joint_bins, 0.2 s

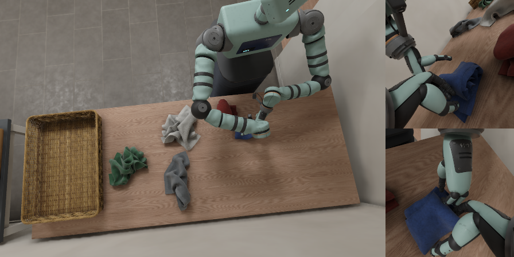R joints 84 42 -77 90 111 -89 8, 494 -95 49, -5 -50 -86, 9 86 -51, 71, tips 13 -2 104, 17 82 105, 4 81 105. L joints 60 29 -64 115 49 -93 87, 444 -39 37, 10 -6 -99, -86 50 -11, 12, tips 12 -27 104, 17 -51 105, 3 -52 105. Torso joints 212. Base. Camera 620 -420 1186, -19 3 -98, 22 98 -1

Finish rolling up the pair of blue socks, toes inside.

128 128 128 128 128 128 128 226 128 128 128 128 128 128 128 128 128 127 125 126 123 125 130 127 39 128 128 128 128 128 128 128 128 128 128 128 128 128
